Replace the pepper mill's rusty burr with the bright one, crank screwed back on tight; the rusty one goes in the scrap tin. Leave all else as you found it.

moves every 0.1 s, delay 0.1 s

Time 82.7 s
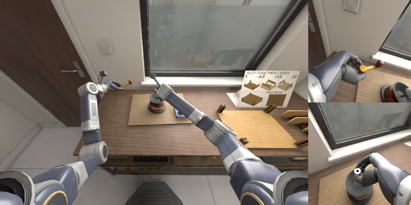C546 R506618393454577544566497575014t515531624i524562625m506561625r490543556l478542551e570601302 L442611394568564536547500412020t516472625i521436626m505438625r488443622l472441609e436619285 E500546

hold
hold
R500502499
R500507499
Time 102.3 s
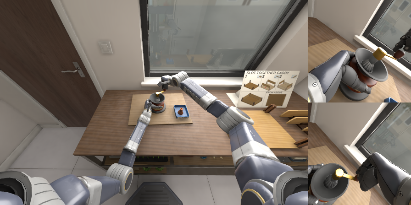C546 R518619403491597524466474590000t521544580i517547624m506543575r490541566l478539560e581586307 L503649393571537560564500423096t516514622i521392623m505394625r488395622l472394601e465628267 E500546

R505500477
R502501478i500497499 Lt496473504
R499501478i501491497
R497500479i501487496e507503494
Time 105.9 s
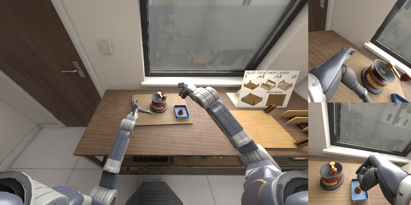C546 R541605369466586537536475590000t521544580i517546624m506543575r490541566l478539560e598608278 L482634372566545559567499426096t515537606i521370607m504370608r487369604l469375584e450635247 E500546

R514498483500514511500 L474467469496498505500
R514497483500514510500 L476469472496498505500
R514497483500514510500e495510488 L479474476496498504500
R513498484499514511500 L484480482497498503500
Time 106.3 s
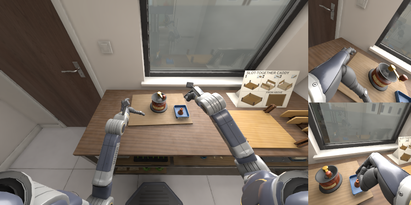C546 R548604362461580546558483579000t521544580i517546624m506543575r490541566l478539560e594616271 L471621358560555558570500428096t515537606i521370607m504370608r487369604l469375584e449635243 E500546

R513498484499514511500 L489486487498499503500
R512497485500513509500 L494492493
R510497487500511508500
R508498490500508506500
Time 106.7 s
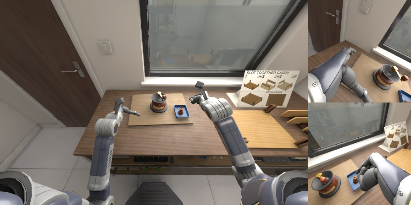C546 R554602356459574554576495565000t521544580i517546624m506543575r490541566l478539560e591620266 L466615352557559557571500429096t515537606i521370607m504370608r487369604l469375584e449635243 E500546

R505499493500505504500
R503499496500503502500
hold
hold
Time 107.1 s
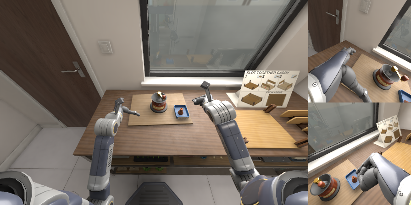C546 R557602353459571558582500558000t521544580i517546624m506543575r490541566l478539560e589622264 L466615352557559557571500429096t515537606i521370607m504370608r487369604l469375584e449635243 E500546

hold
hold
R499500498
L500500499
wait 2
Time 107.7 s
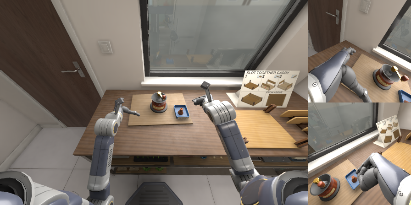C546 R557602353459571558582500558000t521544580i517546624m506543575r490541566l478539560e589622264 L466615352557559557571500429096t515537606i521370607m504370608r487369604l469375584e449635243 E500546

hold
hold
hold
hold
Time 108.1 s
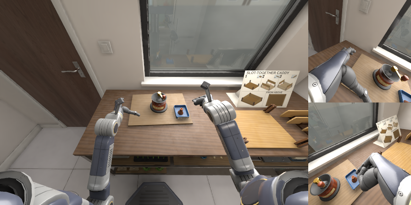C546 R557602353459571558582500558000t521544580i517546624m506543575r490541566l478539560e589622264 L466615352557559557571500429096t515537606i521370607m504370608r487369604l469375584e449635243 E500546

hold
hold
hold
hold
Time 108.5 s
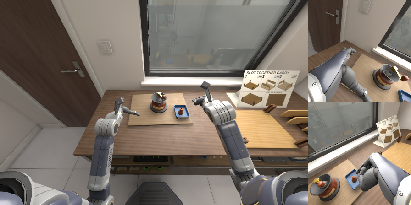C546 R557602353459571558582500558000t521544580i517546624m506543575r490541566l478539560e589622264 L466615352557559557571500429096t515537606i521370607m504370608r487369604l469375584e449635243 E500546

done
